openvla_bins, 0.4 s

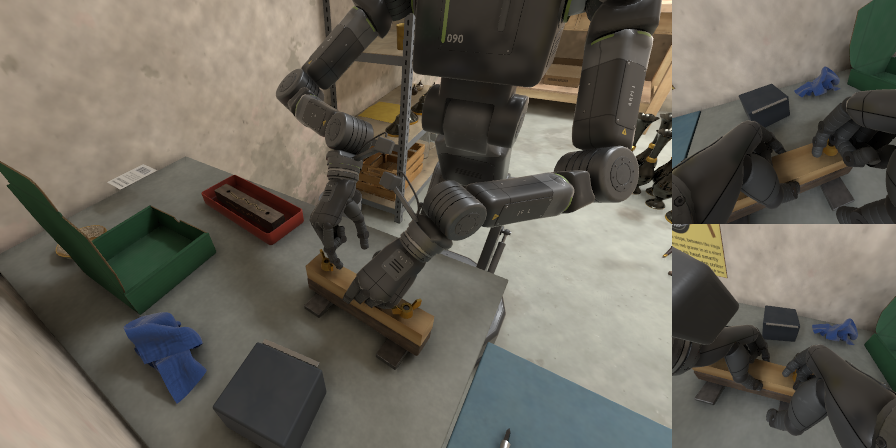R 28 54 628, 36 87 34, -72 49 -49, 35, tips 15 12 124, 15 80 126, 7 44 71, -10 41 62, -22 39 56. L 38 118 603, -32 48 81, 63 -53 57, 24, tips 15 -17 124, 15 -69 125, 7 -45 63, -10 -43 56, -22 -42 51. Base. Camera 1354, -8 -76 -65

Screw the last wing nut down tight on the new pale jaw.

102 130 129 128 128 128 89 128 128 128 128 128 128 128 128 129 128 128 129 129 128 129 128 128 128 128 128 128 25 127 128 128 128 128 128 128 128 128 128 128 128 128 128 128 128 128 128
